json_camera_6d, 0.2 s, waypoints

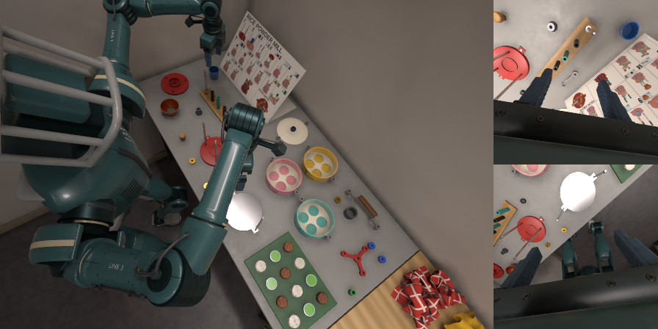R -21 5 689, -9 43 90, 4 91 -42, 110. L -130 -420 1015, -8 44 89, 42 -80 43, 68. Base. Camera 1020, 9 -43 -90
{"right": {"position": [-0.021, 0.005, 0.689], "rotation": [0.995, 0.002, 0.099, 0.041, 0.905, -0.423], "gripper": 0.110}, "left": {"position": [-0.130, -0.420, 1.015], "rotation": [-0.903, -0.412, 0.120, 0.421, -0.797, 0.433], "gripper": 0.068}, "base": [0.000, 0.000, 0.000]}

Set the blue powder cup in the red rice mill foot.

{"right": {"position": [-0.021, 0.005, 0.689], "rotation": [0.995, 0.002, 0.099, 0.040, 0.905, -0.424], "gripper": 0.110}, "left": {"position": [-0.137, -0.444, 1.062], "rotation": [-0.801, -0.562, 0.206, 0.594, -0.702, 0.393], "gripper": 0.068}, "base": [0.000, 0.000, 0.000]}
